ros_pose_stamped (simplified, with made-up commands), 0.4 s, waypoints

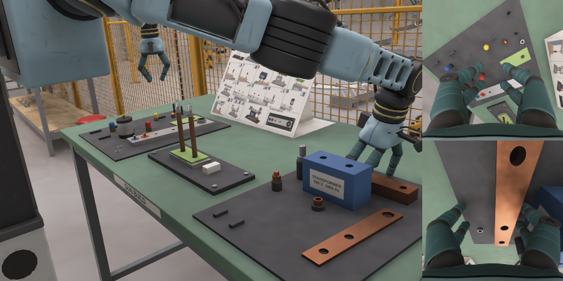R 541 -354 19, 0 24 -97, -100 -2 0, 87, tips 19 -52 131, 19 51 131, -19 51 131, -19 -51 131. L 465 426 165, 0 0 -100, 87 -50 0, 28, tips 19 22 131, 19 -22 131, -19 -22 131, -19 22 131. Base. Camera -129 -778 381, 52 79 -33, 81 -58 -9
right_pose: {position: {x: 0.5413, y: -0.3538, z: 0.0194}, orientation: {x: -0.709, y: 0.695, z: 0.086, w: 0.086}}
right_gripper: {position: 0.0866}
right_thumb: {thumb_x: 0.0186, thumb_y: -0.0517, thumb_z: 0.1312}
right_index: {index_x: 0.0186, index_y: 0.0511, index_z: 0.1308}
right_middle: {middle_x: -0.0186, middle_y: 0.0513, middle_z: 0.1310}
right_ring: {ring_x: -0.0186, ring_y: -0.0514, ring_z: 0.1310}
left_pose: {position: {x: 0.4646, y: 0.4259, z: 0.1650}, orientation: {x: 0.866, y: 0.500, z: 0.002, w: 0.000}}
left_gripper: {position: 0.0276}
left_thumb: {thumb_x: 0.0185, thumb_y: 0.0220, thumb_z: 0.1312}
left_index: {index_x: 0.0186, index_y: -0.0218, index_z: 0.1311}
left_middle: {middle_x: -0.0186, middle_y: -0.0217, middle_z: 0.1310}
left_ring: {ring_x: -0.0186, ring_y: 0.0219, ring_z: 0.1309}
base: {forward: 0.0000, left: 0.0000, turn_left: 0.000}

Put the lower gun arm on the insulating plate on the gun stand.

right_pose: {position: {x: 0.5414, y: -0.3537, z: 0.0184}, orientation: {x: -0.708, y: 0.695, z: 0.085, w: 0.086}}
right_gripper: {position: 0.0700}
right_thumb: {thumb_x: 0.0186, thumb_y: -0.0404, thumb_z: 0.1312}
right_index: {index_x: 0.0186, index_y: 0.0424, index_z: 0.1308}
right_middle: {middle_x: -0.0186, middle_y: 0.0430, middle_z: 0.1310}
right_ring: {ring_x: -0.0186, ring_y: -0.0432, ring_z: 0.1310}
left_pose: {position: {x: 0.4645, y: 0.4258, z: 0.1650}, orientation: {x: 0.866, y: 0.501, z: 0.001, w: 0.001}}
left_thumb: {thumb_x: 0.0185, thumb_y: 0.0223, thumb_z: 0.1314}
left_index: {index_x: 0.0186, index_y: -0.0217, index_z: 0.1312}
left_middle: {middle_x: -0.0186, middle_y: -0.0225, middle_z: 0.1314}
left_ring: {ring_x: -0.0186, ring_y: 0.0219, ring_z: 0.1315}
base: {forward: 0.0000, left: -0.0001, turn_left: 0.000}
